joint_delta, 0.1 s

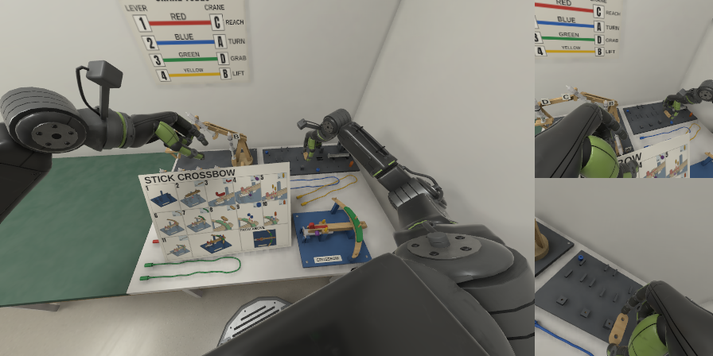R joints 35 52 -22 86 47 -75 34, 549 -419 124, -5 17 -98, 93 -35 -11, 30, tips 15 16 124, 15 76 125, 7 45 63, -10 42 56, -22 42 51. L joints 77 35 -57 112 78 -65 68, 451 -26 364, -23 -62 -75, -94 34 1, 19, tips 15 -23 124, 15 -71 126, 6 -43 74, -10 -40 66, -21 -39 60. Torso joints 460. Base. Head -24 49. Camera 95 -34 626, 60 -27 -75, -41 -91 0

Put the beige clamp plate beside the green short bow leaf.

R504499513497574518415485t500509499i501491499m500500500r500500500l500500500 L500500500500500500500499t501500500i500500500m500500500r500500500l499500499 B500500500
